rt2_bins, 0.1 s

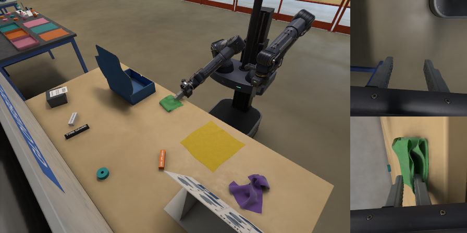R 650 -172 825, 93 -20 -30, -29 6 -95, 16. L 416 262 923, 0 0 -100, -99 10 0, 50. Base. Camera 1416 524 1675, -52 -49 -70, -64 77 -6

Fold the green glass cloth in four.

0 128 128 128 128 128 128 217 128 128 128 128 128 128 140 128 128 128
